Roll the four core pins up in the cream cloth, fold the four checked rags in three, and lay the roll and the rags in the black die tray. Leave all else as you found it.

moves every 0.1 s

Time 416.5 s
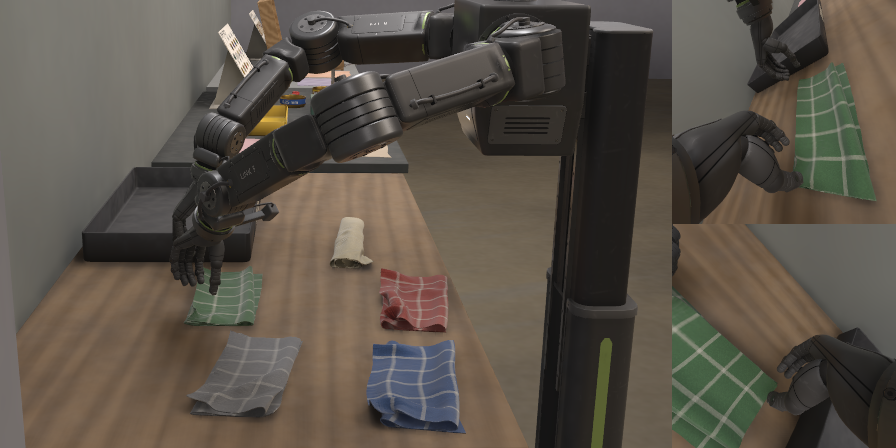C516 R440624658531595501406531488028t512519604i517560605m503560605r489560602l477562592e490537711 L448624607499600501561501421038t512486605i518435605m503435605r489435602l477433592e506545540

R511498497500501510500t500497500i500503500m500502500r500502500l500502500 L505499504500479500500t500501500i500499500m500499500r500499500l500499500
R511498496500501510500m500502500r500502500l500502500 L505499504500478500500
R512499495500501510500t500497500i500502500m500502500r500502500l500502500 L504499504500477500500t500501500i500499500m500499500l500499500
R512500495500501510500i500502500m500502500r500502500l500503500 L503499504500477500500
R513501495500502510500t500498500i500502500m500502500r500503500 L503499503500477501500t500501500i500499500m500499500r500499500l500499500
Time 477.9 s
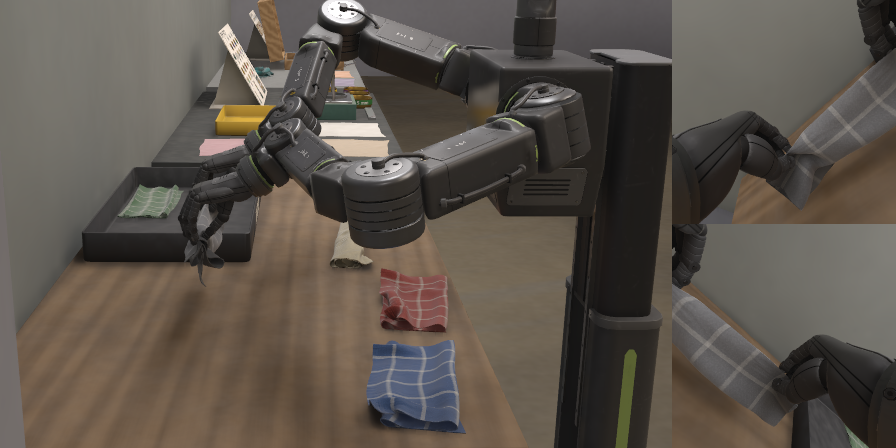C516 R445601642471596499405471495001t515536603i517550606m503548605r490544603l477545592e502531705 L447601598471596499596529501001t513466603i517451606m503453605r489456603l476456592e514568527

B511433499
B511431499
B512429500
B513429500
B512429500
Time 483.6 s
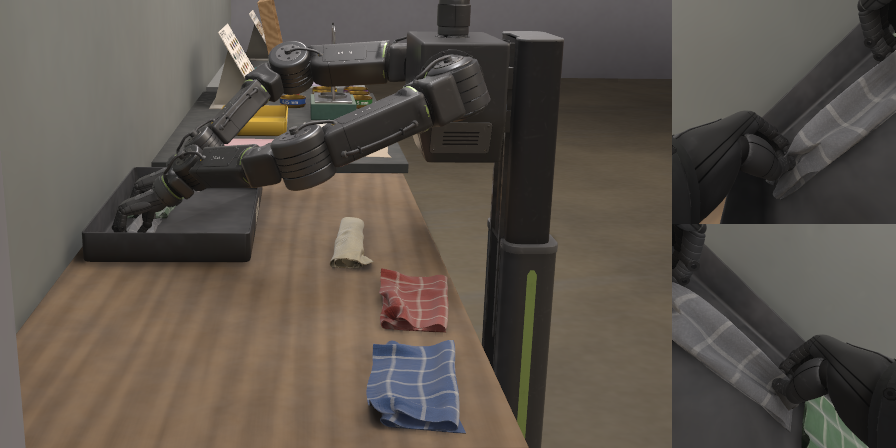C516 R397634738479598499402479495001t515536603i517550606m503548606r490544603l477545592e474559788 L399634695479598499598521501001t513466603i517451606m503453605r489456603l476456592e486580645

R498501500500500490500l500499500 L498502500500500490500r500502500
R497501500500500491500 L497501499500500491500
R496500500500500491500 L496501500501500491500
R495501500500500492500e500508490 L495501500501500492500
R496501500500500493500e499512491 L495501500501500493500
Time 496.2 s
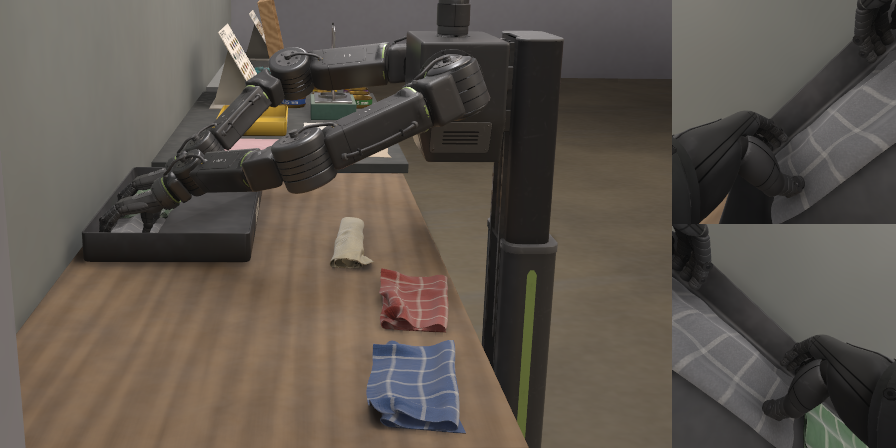C516 R394633737469595499405469495050t513509605i518572605m504572605r490573602l477574592e475562789 L396633694469595498595531502051t512491604i518428606m503427605r489427602l477426592e487581645

R507500500 L508502500t500506500
R507501500t500496499 L507502500
R506501501 L506502500
R504501501t500496499 Lt500506501
Rt500496500
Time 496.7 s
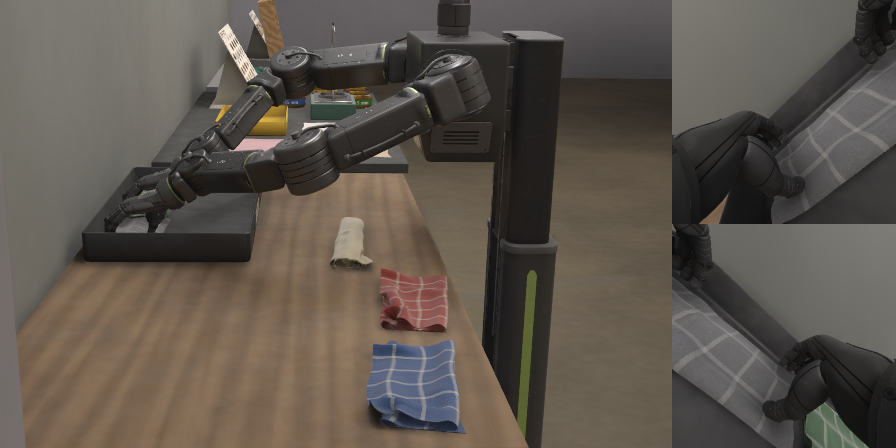C516 R396633737469595499405469495051t513508604i518572605m504572605r490573602l477574592e475562791 L398633694469595499595531502051t512492604i518428606m503427605r489427602l477426592e487582644

Rt500496500 L502502500t500507501
hold
Rt500496501 Lt501508499
R501500500 L501502500
R501496500 L501498500t501508499
R501491500r500499500 L501492500t501505500i500499500r500501500
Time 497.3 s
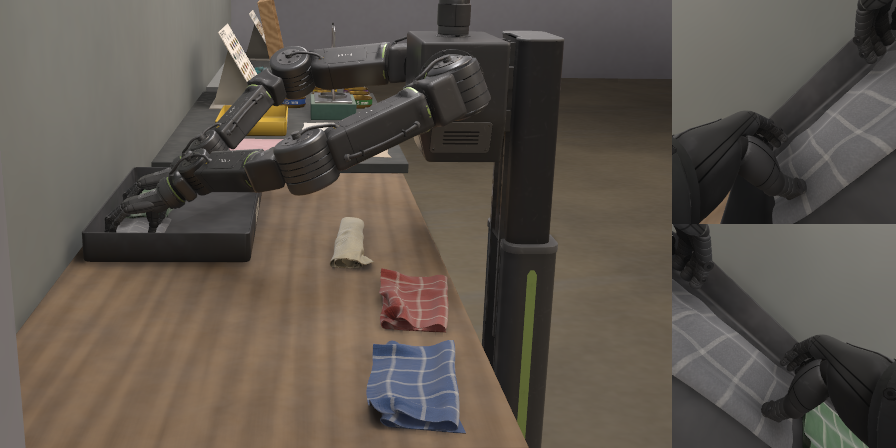C516 R397633737469595499405469495053t513506605i518572605m504572605r490573602l477574592e475562791 L398633695470595498595530502055t513495604i518428606m503427605r489427602l477426592e487582644

R501484500500500500500 L501486499500500500500t501502500i500500499m500501500
R502479500500500499500t500499500m500499500 L502480500500500499500t500498500i500501500
R504476500500500497500t500501500i500499500r500495500l499496500 L505477500500500497500t500494500i500502500r500505500l500505500
R506477500501500495500t500508500i500496500m500498500r500494500l499494500 L507476501500500495500t500498500m500501500r500501500l500501500
R509477501501499494500t500503500i500499500m500499500r500500499l499500500e500479502 L509477501500501494500t500497500i500502500m500501500r500503500l500503500e496491499
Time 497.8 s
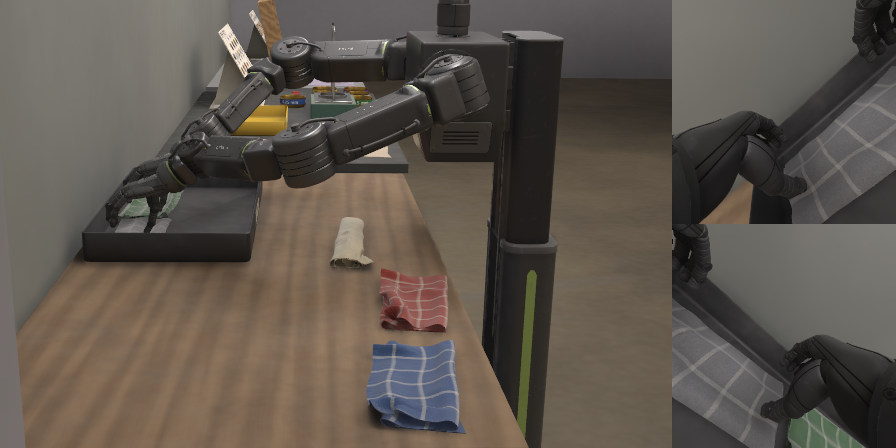C516 R398624737473596499404473495050t513508605i518569605m504571605r490568602l477569592e475556793 L399625695473596498596527502052t513493604i518429605m503429605r489431602l477429592e487578642

R511479501501499494500t500503500r500502500e501479503 L511479500500501494500t500491500i500505500m500504500r500498500l500498500e498486494
R513481501500499495500t500503500i500498500m500498500l500503500 L512481500500500495500t500496500i500502500m500501500r500499500e498486494
R512484500500500496500t500500499i500501500m500499500 L512485500500500496500t499500500i500499500
R509490500 L509490501
Ri500501500m500501500 L505495500t500503500
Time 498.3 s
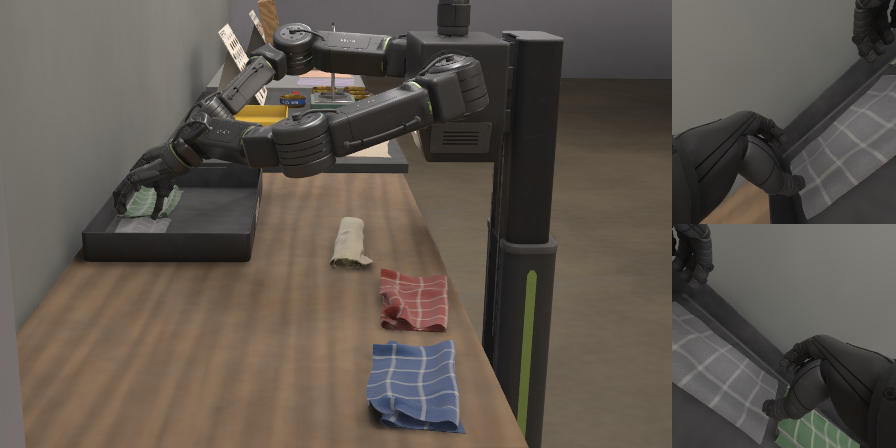C516 R402618737478598499403478494048t513509604i518570605m504570605r490571602l477573592e476549795 L404618695479598499598521501048t512491605i518430605m503430605r489430602l477427592e487573639

Rt500499500
hold
hold
R500499500500500498500t500499500i500502500m500502500r500502500l500502500 L501499500501500499500t500502500i500498500m500498500r500498500l500499500
R500499500500500497500t500498500i500503500 L501500500501500497500t500503500i500497500m500497500r500497500l500498500
R498501500500500495500t500496500i500504500m500504500r500504500l501502500 L501501499501500495500t500504500i500496500m500496500r500496500l501499500
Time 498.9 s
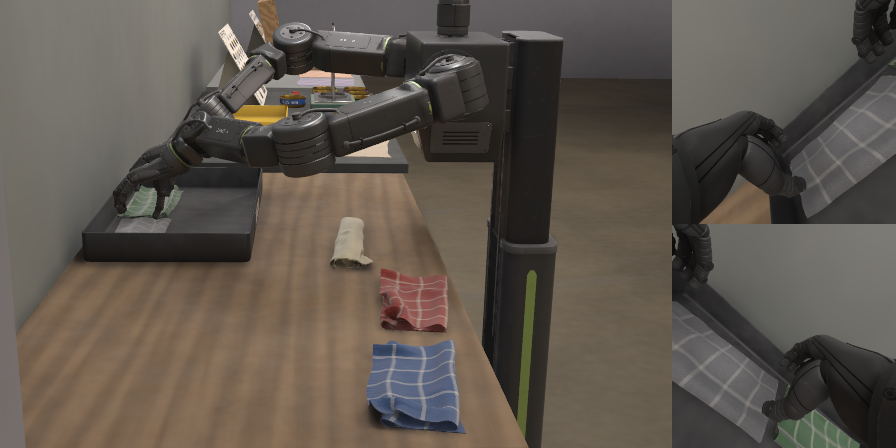C516 R402618737480598499402480494051t513508604i518572605m504572605r490572602l476575592e476548795 L404618695480598499598520502052t513493605i518429605m503428605r489428602l476426592e486573639

R498502500500500494500t500498500i500502500m500502500r500502500 L501502499500500494500m500498500l500498499
R498505500501500493500t500495500i500504500m500505500r500505500l500504499 L501504499500500493500t500505500i500496500m500496500r500495500l500496498
R498506500500500492500t500498500i500502500m500502500r500502500l499503499 L501506499500500493500t500503500m500497500r500497500l500496499
R498509500500500492500t500494500i500506500m500506500r500506500l499506498 L501508500501500492500t500506500i500494500m500494500r500494500l500494498
R498510500500500492500t500498500i500502500m500502500r500502500l500502499 L501510500501500492500t500503500i500497500m500497500r500498500l500498499
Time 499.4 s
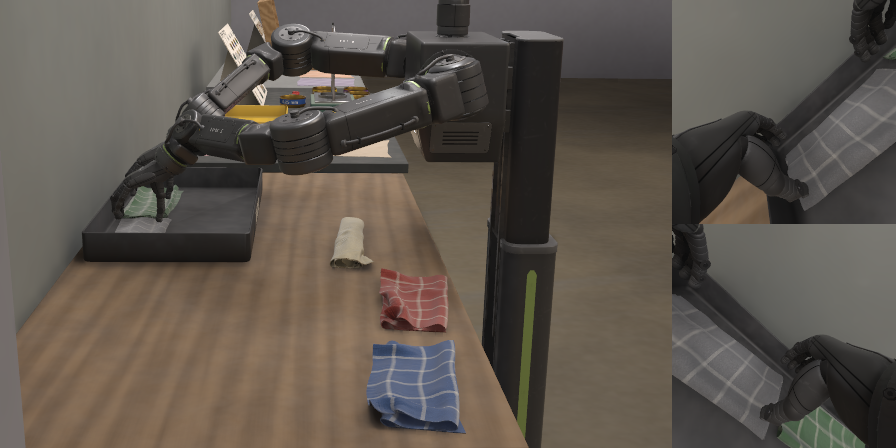C516 R401620737491600500401491494061t512503604i518577606m504577605r489577603l477578591e475549792 L404621694490600500600510502063t513498605i518423606m503423605r489422602l477421590e485573641

R498513500501500492500t500493500i500507500m500507500r500507500l500506497 L501512500501500492500t500506500i500494500m500494500r500494500l500496498
R499514499501500491500t500497500i500502500m500502500r500502500l500502499 L501514499500500492500t500503500i500497500m500497500r500497500l500498499
R499514499500500492500t500493500i500507500m500507500r500507500l500506497 L501514499500500492500t500506500i500494500m500493500r500493500l500496498
R500514500500501492500t500497500i500502500m500502500r500502500l500502499e498511486 L501515499500500492500t500503500i500497500m500497500r500497500l500498499
R500515500500500493500t500494499i500506499m500506500r500506499l500504498e498511485 L500515500500500493500t500505499i500496499m500494500r500495500l500496498
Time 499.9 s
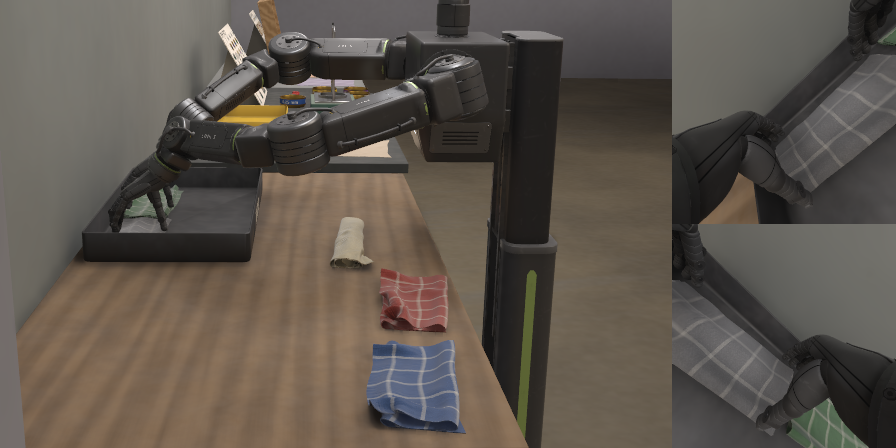C516 R400626737503600500400503495078t512494604i518585605m503584606r489585603l477584588e474554787 L404626694502600500600498502079t512507604i518414605m503415605r489415602l477417588e484574644

R501516500500500494500t500497500i500502500m500503500r500503499l500502499e499513487 L500516500500500494500m500497500l500498499
R501516500500500495500t500496499i500504499m500505500r500505500l500503498 L500515500500500495500t500504499i500496499m500496500r500496500l500497498
R501515501500500496500r500503500l500502499 L501514500500500496500l500497499
R501510501 L502510501l500498499
hold
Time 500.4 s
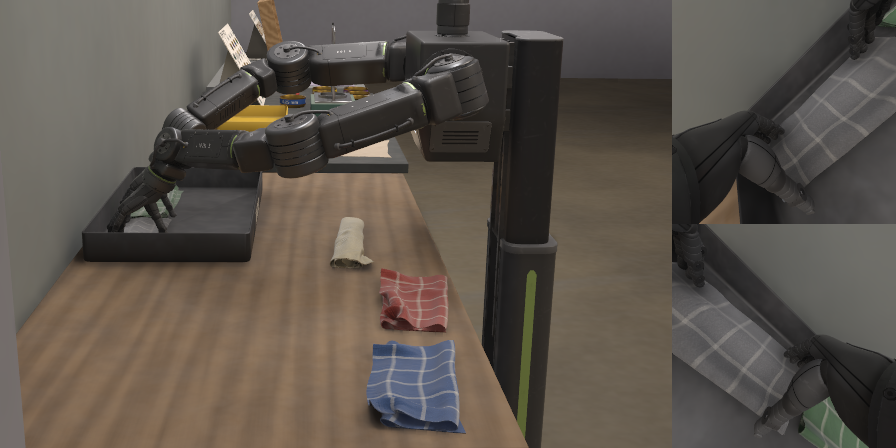C516 R400633737511599500401511495080t512490603i518589604m503589606r489590602l477588586e474558783 L404633694510600501599490501081t512511603i518412605m503411605r489410602l476412586e483576648

hold
L501499500
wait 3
R502500500 L502500500
R502501500 L502501500
R502502500
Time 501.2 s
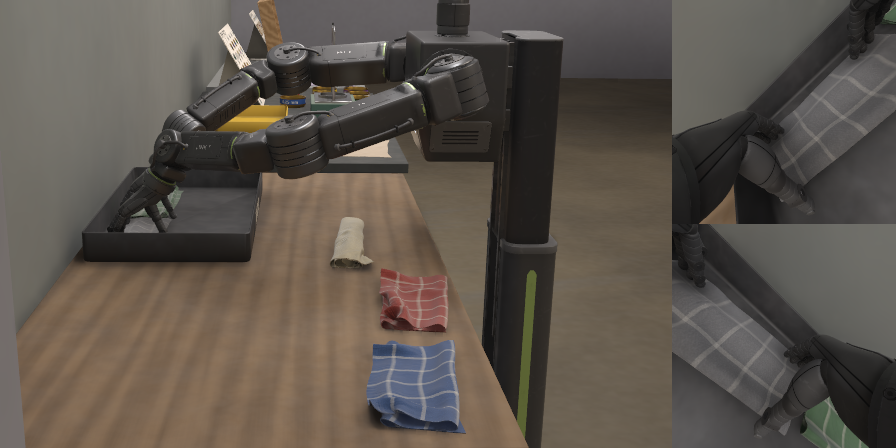C516 R400634737511599500401511495080t512490603i518589604m503589606r489590602l477588586e474559783 L404634694510600501599490502081t512511603i518412605m503411605r489410602l477412586e483576649

L501501500
R501502501 L501501500
L500501500
R500502500 L498501500
R499501500 L496501500m500499500
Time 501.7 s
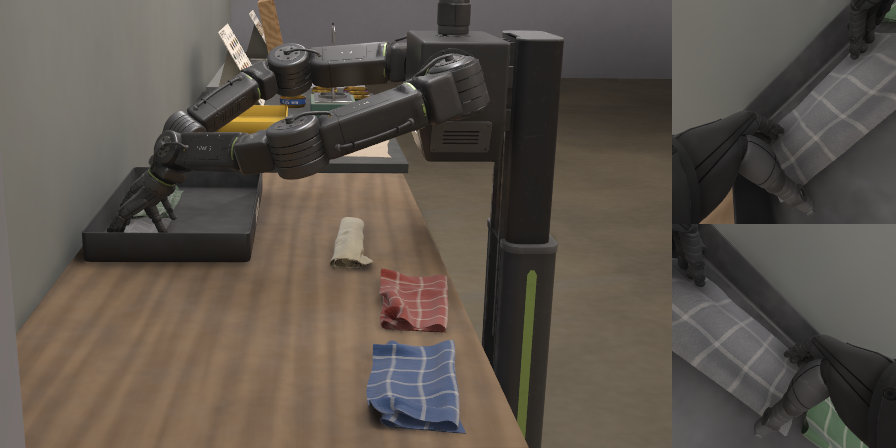C516 R400634737510599500401510494080t512490603i518589604m504589606r489590602l477588586e474559783 L404634694510600501600490502081t512511603i518412605m503411605r489410602l477412586e483576649

R498501500m500501499 L495501500
R498501501 L494501500500500499500
R498501501 L494501500
R498501500 L494501500
R498501500 L494501500m501498500
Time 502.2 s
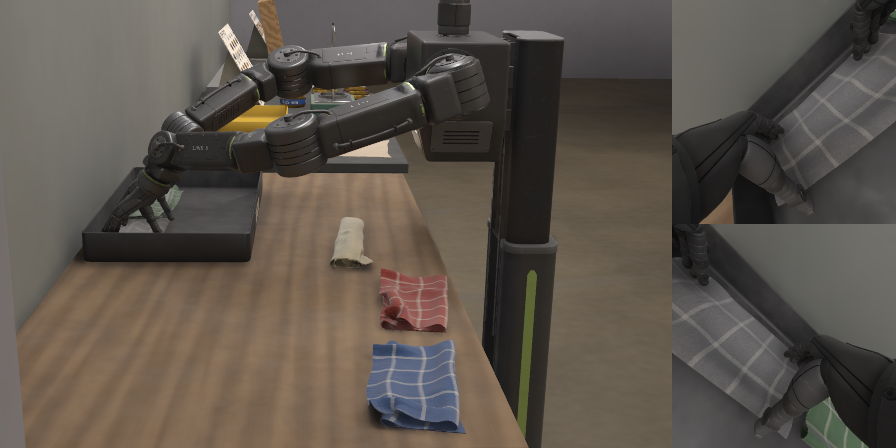C516 R399634737510599500401510494080t512490603i518589604m504589605r489590602l477588586e474560782 L401634694510599500599490502081t512511603i518412605m503411605r489410602l477412586e482576652

R498501500m500501501 L494501499
R498501500 L494501499
Rm500502501 L496501499m500498500
R500501500 L498501500
Lm500498500
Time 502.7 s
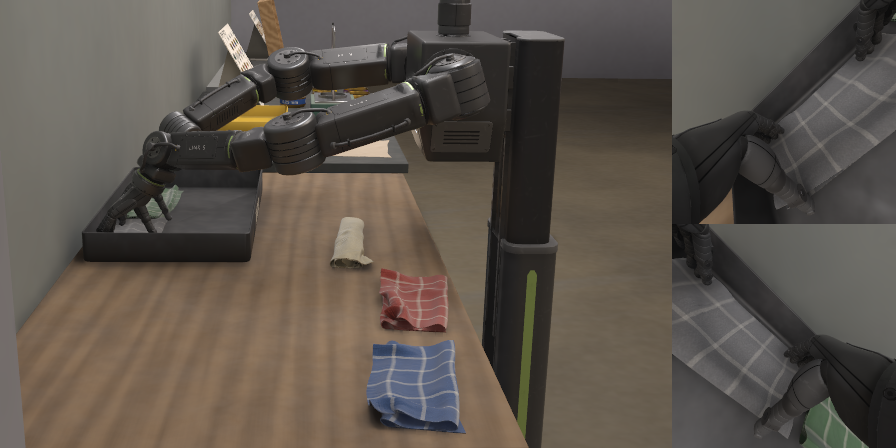C516 R397634737510600500401510494080t512490603i518589604m503590605r489590602l477588586e474561780 L399634694510599501599490502081t512511603i518412605m504411605r489410602l477412586e482576655

hold
hold
R501494500 L501494500m499498500
R501487500m500501500r500498500l500499501 L501487500500500500500t500499500i500501500m499499500r500502500l500501501
R503479500500500502500t501506502i499497501m500498500r500494500l500496502 L503479500500500502500t500494502i500503501m500502500r500507500l500504503
R506474501500500505500t500502501i500498501m500497500r500498500l500499501 L506474500500500505500t500498501i500501501m500503500r500502500l500501501
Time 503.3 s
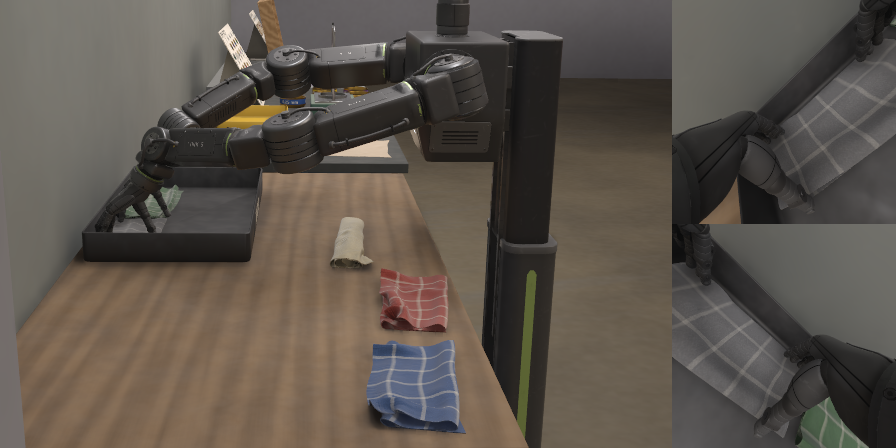C516 R397631737510600500401510495080t512491604i518589604m503590605r489587602l477586587e473559782 L398631694510600500600490502081t513509604i518415606m503410605r489413602l476414587e482575654

R513472501500500508500t500504501i500498501r500496500l500497502 L513472500500500508500t500498501m500504500r500501500l500501500
R518472501500501509500t500509502i500494502m500495500r500496500l500497502 L518473500500500510500t500498500i500500499r500501500l500500501
R524475501500500509500t500502500i500497500r500499500l500499501 L524475501500500510500t500497501i500501500m500501500
R528478501499500509500t500503501i500498501m500499500r500499500l500499500e506475524 L528478501500500510500t500491502i500505501m500503500r500502500l500502501
R529482501499500508500t500497499i500502499m500499500 L530482501500500508500t500499500i500502500m500501500l500501500
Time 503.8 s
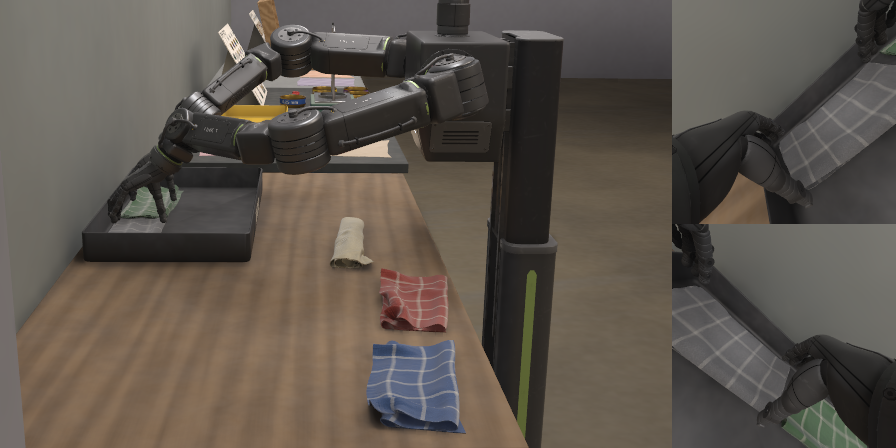C516 R404621737497600500400497495074t512497605i518583606m503585605r489584602l477583588e475548792 L405620694496600500600504502077t513504605i518416605m503414605r489416602l477416588e485573641

R527485501499500507500t500501500i500499500m500499500 L528487501500500507500t500492501i500505501m500503500r500501500l500501500e509497479
R519490501t500510501i500495501m500496500l500501500 L520491501t500486501i500507501m500504501l500499499
R511496501500500502500t501500500i500499500m500499500 Lt500499500i500501500m500502500
R504499500t500507501i500496501m500498500 L504499501500500500500t500507499i500496499
Rt500494499i500502499m500501500 Lt500511498
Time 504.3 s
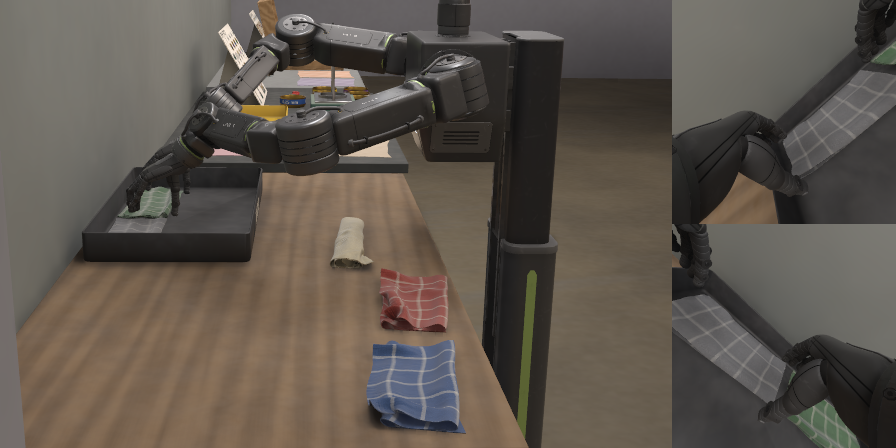C516 R410617738490600500401490495068t513501606i518581606m504583605r489583602l477584588e477544797 L412617694490599500599510502067t513498606i518420606m503417605r489416602l478420590e488572635

Rt500495499
hold
R506499501t500498500i500501500m500499500r500498500l500498501 L505499500t500499500i500501500m500501500r500502500l499498499
R513498501500501500500t500507501i500496501m500497500 L511498501500501500500t500491501i500505501m500503500
R521498500t500503500i500496500m500496500r500496500l500497502 L518498501t500496500i500504500m500504500r500504500l499501500
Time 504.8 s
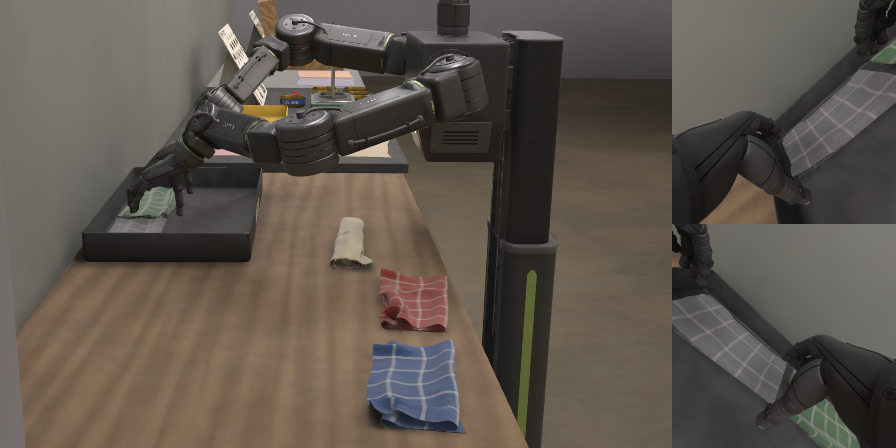C516 R411617737490600500401490495074t513496605i518583606m504583605r489582602l477583589e477544798 L413617694490600500599510502073t513504605i518418605m503417605r489417602l477420590e488572634

R528497500500502500500t500501499m500496500 L525497501499502500500t500494500i500503500m500502500
R533497499500503500500t500499499i500498499m500495500r500495500l500496502e503495507 L530497501499503500500t500501499i500500499m500502500r500501500l500502501
R537497499500503499500t500501499i500497500m500496500l500498501e503494506 L533496501500503499500t500500499i500501500m500501500r500504500
R539497499500503499500t500503500i500495500m500495500r500495500l500498501e503493505 L534497501500503499500t500495500i500503500m500503500r500507500l500502501
R540497499500503499500t500504500i500495500m500496500r500496500l500496501e503494506 L534497501500503499500t500498500r500501500
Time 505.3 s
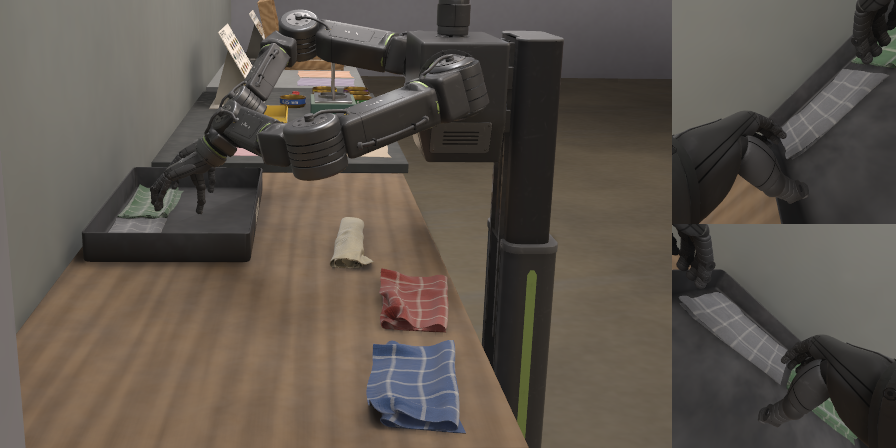C516 R425616737491600500400491499062t513501605i518576605m504576605r489576602l477578591e478541801 L425616694490600500599510498063t513498604i518422605m503421605r489423602l477423591e492572628

R539497500500503499500t500504500i500496500m500495500r500495500l500496501e503495505 L534497502500504499500t500494500i500505500m500505500r500504500l500505501e509497487
R537497500500503499500t500504500i500496500m500495500r500496500l500496501e502496504 L533497502t500495500i500505500m500505500r500505500e506490488
R534497499t500504500i500495500m500495500r500495500l500495500e502497502 L530497501500503499500i500505500m500505500r500504500l500504500e505485489
R530497499500502500500t500504500e501498501 L526497501t500496500i500505500m500505500r500505500e502482492
R522498499t500504500 L520498501500502499500i500504500m500505500e501486495
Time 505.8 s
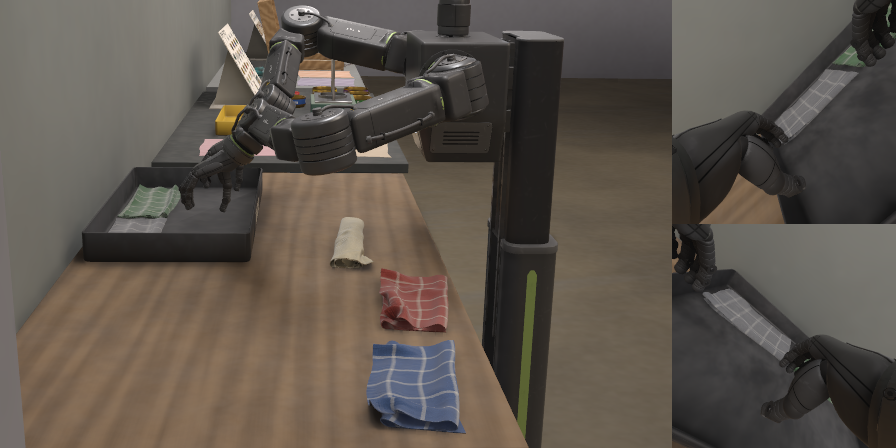C516 R440615737491600500400491503049t513507605i518568605m504568605r490569602l477570592e479539803 L438615695491600500599509494049t513491604i518430605m503428605r489429602l477430592e495568623

R513499500t500504500 L512498501t500495500m500501500e500490497
Ri500498500m500498500 Lt500488499i500505500m500502500
Rt500509499i500494499m500497499 Lt500498500i500502500
Rt500502500i500499500m500499500 Lt500503500i500499500
Rt500499500i500502500m500501500 Li500498500
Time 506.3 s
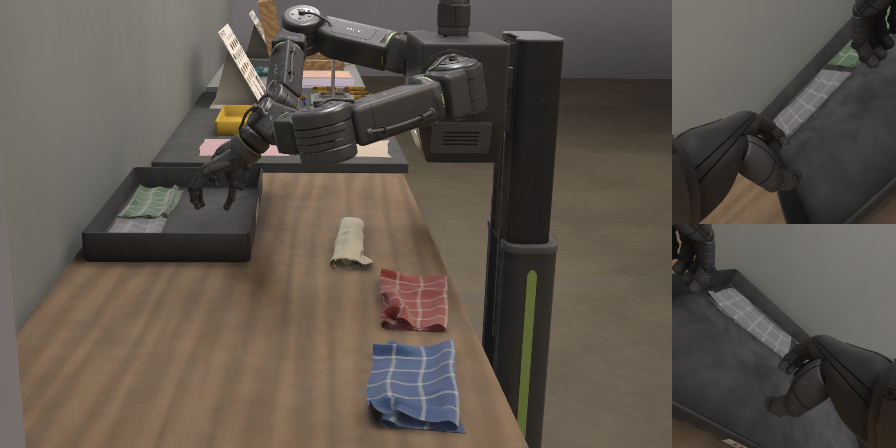C516 R443614737491600500400491504038t513514604i518564605m504566605r490568602l477570591e480539803 L440615695491600501599509493039t513485604i518434605m503432605r489431602l477430592e495566622

hold
Rt500498500 Lt500502500 B497503500
B491509500
B485515500
B479521500
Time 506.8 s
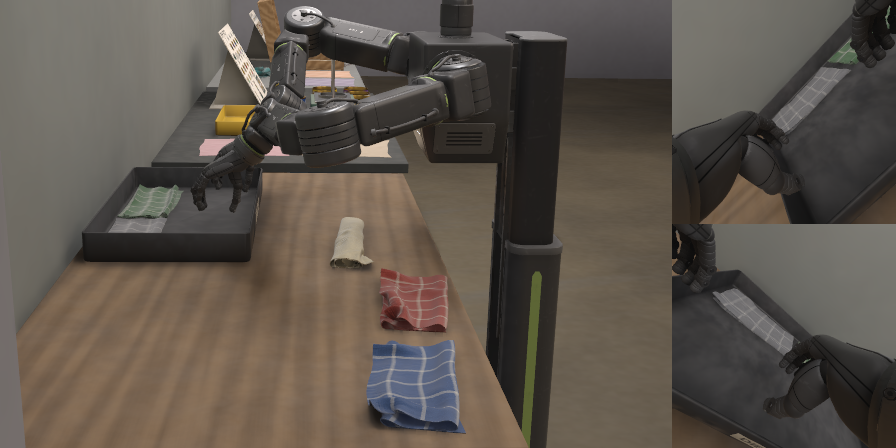C516 R445615734491600500400491504044t513511605i518568605m504567605r490568602l477570591e483539800 L443615693492600500599508493044t513489604i518433605m503432605r489431602l477430592e499566619

B473527501
B467532501
B463537501
B459541500
B455544501
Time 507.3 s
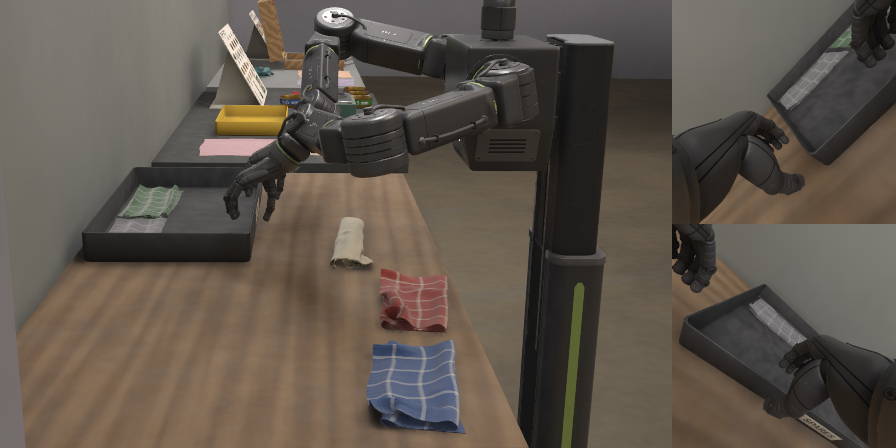C516 R464615716491600500400491503044t513511605i518568605m504567605r490568602l477570591e501539783 L462614675491600500599509493044t513489604i518433605m503432605r489431602l477430592e517566602

B452547501
B450549501
B449550501
B449550501
B450550501
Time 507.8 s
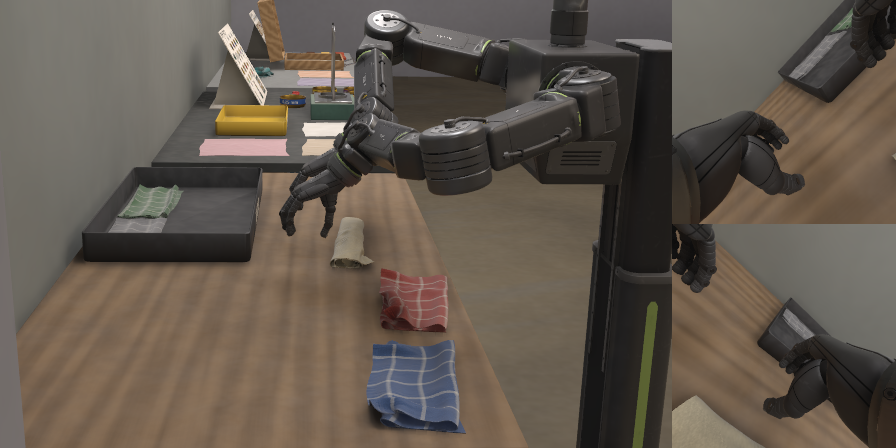C516 R489614693491600500400491503044t513511605i518568605m504567605r490568602l477570591e528539758 L487614652491600501599509493044t513489604i518433605m503432605r489431602l477430592e545566577

B451549501
B453547501
B455544500
B459541500
B463536501
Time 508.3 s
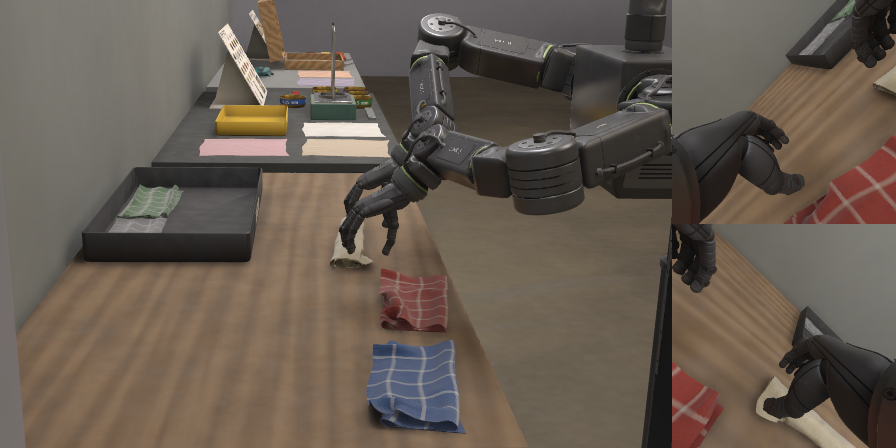C516 R518614667491600500400491503044t513511605i518568605m504567605r490568602l477570591e554539734 L516614625491600501599509494044t513489604i518433605m503432605r489431602l477430592e571566553

B468531501
R500500502 B473526501
B479521500
B485515500
B492509500
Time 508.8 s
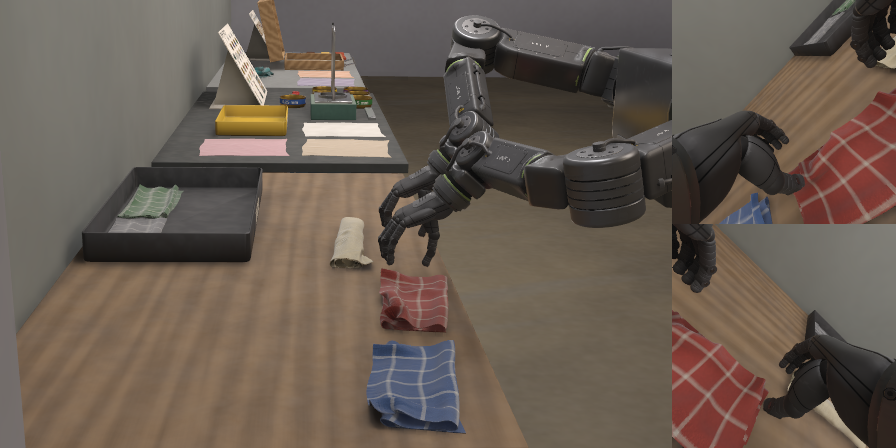C516 R531614654491600500400491503044t513511605i518568605m504567605r490568602l477570591e567539722 L530614612491600501599509494044t513489604i518433605m503432605r489431602l477430592e585566541

hold
hold
hold
hold
hold
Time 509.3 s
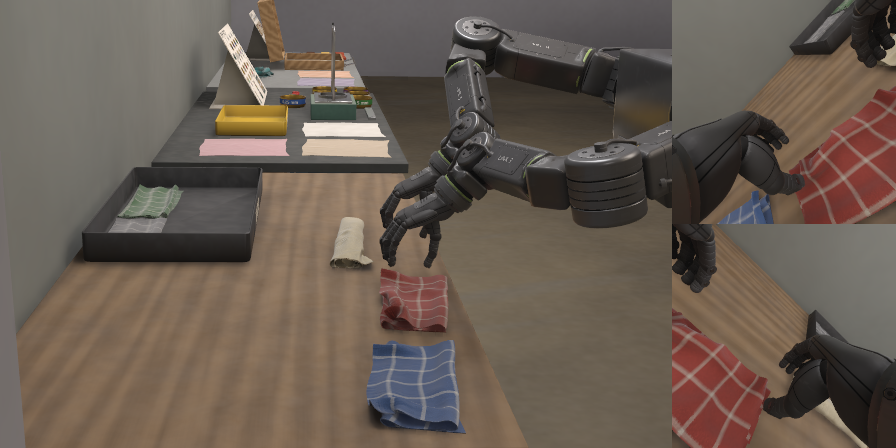C516 R531615654491600500400491503044t513511605i518568605m504567605r490568602l477570591e568539721 L530615612492600500599508494044t513489604i518433605m503432605r489431602l477430592e585566540

hold
hold
hold
hold
hold
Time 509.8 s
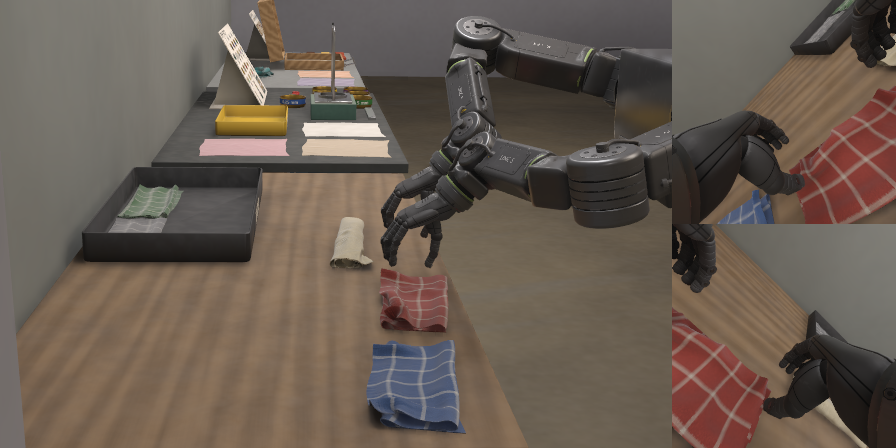C516 R532614653491600500400491503044t513511605i518568605m504567605r490568602l477570591e568539721 L530615612491600501599509494044t513489604i518433605m503432605r489431602l477430592e585566540

R501504500500500499500 L501504500500500499500
R501510500 L501510500
R501516500500501497500 L500515500500500498500
R500518500500501497500 L500518500500501497500
R500518500500501497500 L500518500500501497500
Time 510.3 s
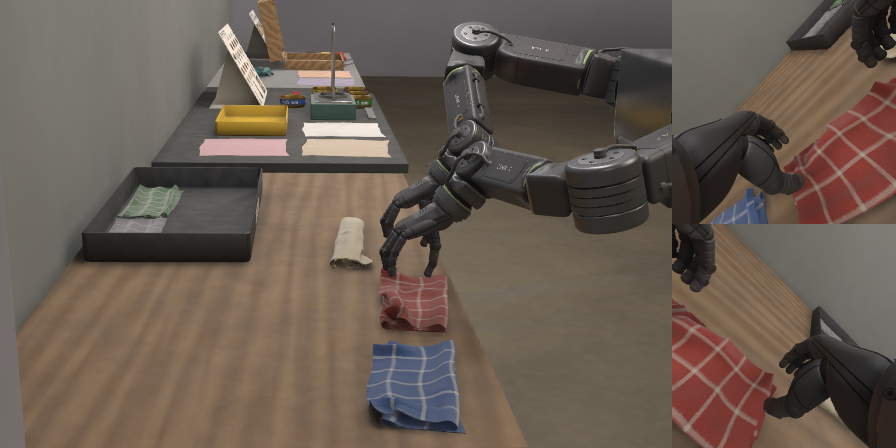C516 R532620653494600500400494503044t513511605i518568605m504567605r490568602l477570591e567542720 L530620612494600500600506493044t513489604i518433605m503432605r489431602l477430592e585568540

R501516500500500497500 L500516500500501497500
R501510500 L501510501
L501505501
hold
hold
hold
